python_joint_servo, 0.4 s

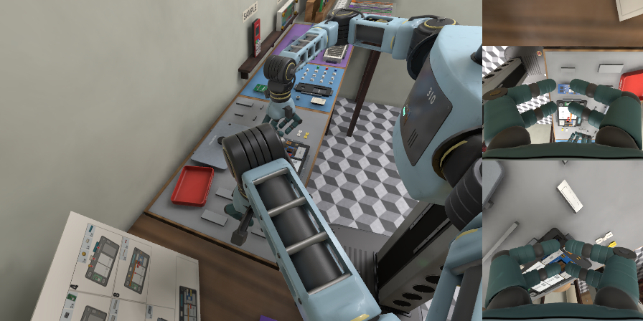R joints 82 45 -90 112 -92 87 24, 408 -133 33, -9 4 -100, -73 -68 4, 5, tips 19 -11 109, 19 11 108, -19 11 108, -19 -10 109. L joints 86 74 -77 125 -80 93 45, 380 246 131, -2 -14 -99, 99 -12 0, 16, tips 19 16 109, 19 -16 109, -19 -16 109, -19 15 109. Torso joints 617. Base. Camera 318 499 586, 24 -64 -73, -95 -30 -5
right.servo_j([1.432, 0.787, -1.574, 1.957, -1.609, 1.513, 0.418])
right.gripper.move(0.005)
right.move_thumb(0.019, -0.011, 0.109)
right.move_index(0.019, 0.011, 0.108)
right.move_middle(-0.019, 0.011, 0.108)
right.move_ring(-0.019, -0.010, 0.109)
left.servo_j([1.505, 1.296, -1.341, 2.187, -1.390, 1.622, 0.780])
left.gripper.move(0.016)
left.move_thumb(0.019, 0.016, 0.109)
left.move_index(0.019, -0.016, 0.109)
left.move_middle(-0.019, -0.016, 0.109)
left.move_ring(-0.019, 0.015, 0.109)
torso.move(0.617)
base.move(0.000, 0.000, 0.000)

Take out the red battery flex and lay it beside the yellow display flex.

right.servo_j([1.405, 0.640, -1.561, 2.024, -1.695, 1.475, 1.233])
right.gripper.move(0.006)
right.move_index(0.019, 0.011, 0.109)
right.move_middle(-0.019, 0.011, 0.109)
right.move_ring(-0.019, -0.011, 0.110)
left.move_thumb(0.019, 0.016, 0.110)
left.move_ring(-0.019, 0.016, 0.109)
